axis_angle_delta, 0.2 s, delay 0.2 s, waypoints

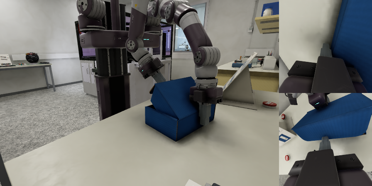R 384 -17 136, 55 30 -77, 8 -95 -31, 0. L 572 -5 39, 11 -4 -99, -99 1 -11, 0. Base. Camera 809 -464 283, -77 57 -28, 59 80 -2

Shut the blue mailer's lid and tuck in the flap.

right position: 1.1 0.1 -3.3; rotation: -0.49 0.87 0.00 14.5; gripper: 0.0
left position: 0.1 0.1 -1.7; rotation: -0.33 -0.94 0.02 2.7
base: 0.0 0.0 0.0
